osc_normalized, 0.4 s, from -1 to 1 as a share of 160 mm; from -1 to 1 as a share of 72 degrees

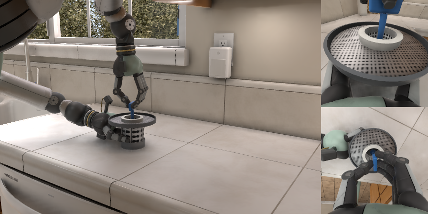R 579 27 141, 5 -8 -100, 51 -85 9, 4, tips 0 -10 143, 23 10 145, 0 12 146, -23 11 145. L 583 28 33, 27 -94 -21, -96 -28 0, 65, tips 0 47 145, 23 -35 147, 0 -36 146, -23 -40 146. Base. Camera -108 -717 357, 72 65 -22, 67 -74 0

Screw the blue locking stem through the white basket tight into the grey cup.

[0.002, -0.003, -0.059, 0.000, 0.000, 0.000, 1.00, 0.000, 0.000, 0.000, 0.000, 0.000, 0.000, 0.000, 0.000, 0.000, 0.000, 0.000, 0.000, 0.000, 0.000, 0.000, 0.000, 0.000, 0.000, 0.20, 0.000, 0.000, 0.000, 0.000, 0.000, 0.000, 0.000, 0.000, 0.000, 0.000, 0.000, 0.000, 0.000, 0.000, 0.000]
